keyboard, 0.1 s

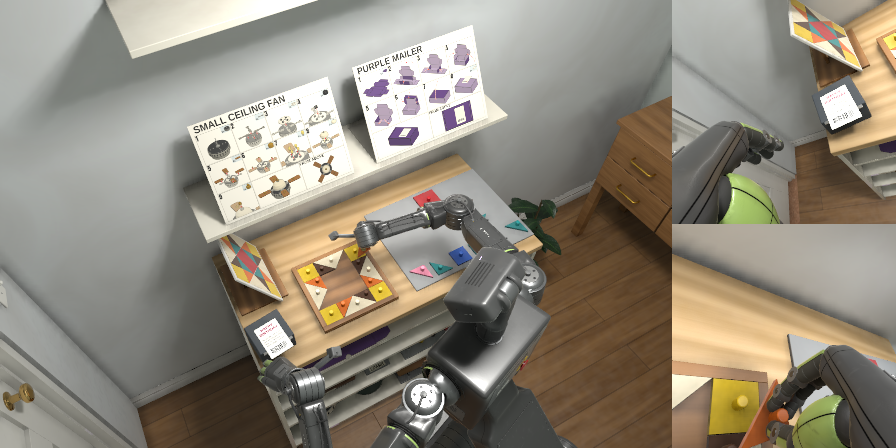R 15 1502 1079, 1 100 0, 5 0 100, 6, tips 15 36 124, 24 56 125, 6 58 125, -10 41 58, -22 41 52. L -181 1277 507, 1 100 0, 72 -1 -70, 96, tips 15 12 123, 21 -106 124, 4 -106 125, -13 -107 122, -28 -104 102. Base. Camera 2400, -4 79 62, 100 5 0

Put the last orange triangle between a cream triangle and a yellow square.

R> a17 f2 s6 e3 x6
